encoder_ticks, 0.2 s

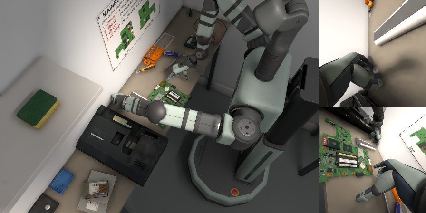R joints 126 18 9 135 -11 41 -43, 412 -131 807, 6 7 -100, 91 41 9, 60, tips 12 -10 103, 13 89 104, 5 36 62, -9 34 56. L joints 97 7 27 61 1 -4 -75, 666 90 749, 28 18 -94, -55 83 0, 12, tips 14 -22 90, 14 -57 91, 5 -36 63, -8 -33 56. Torso joints 673. Base. Camera 181 649 1971, 20 -44 -87, -94 -35 -4
3487,2253,2153,3584,1920,2515,1554,60,12,-10,103,13,89,104,5,36,62,-9,34,56,3149,2127,2359,2742,2054,2001,1196,12,14,-22,90,14,-57,91,5,-36,63,-8,-33,56,673,0,0,2048

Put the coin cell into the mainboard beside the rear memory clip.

3487,2253,2153,3584,1920,2515,1554,61,12,-11,104,13,89,104,5,36,62,-9,34,55,3147,2126,2357,2740,2056,1999,1196,8,14,-23,90,15,-52,91,5,-36,63,-8,-33,56,673,0,0,2048
